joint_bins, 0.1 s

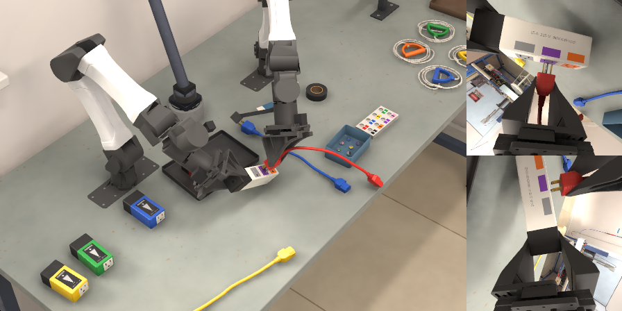R joints 5 -28 148 11 73 65, 345 -187 104, 69 35 -63, 47 45 76, 48. L joints 47 21 93 28 93 56, 377 -84 103, 46 -43 -78, -4 87 -50, 27. Camera 1185 -1160 1387, -48 55 -68, 76 65 -2

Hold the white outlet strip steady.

128 128 128 128 128 128 128 128 128 128 127 129 128 58
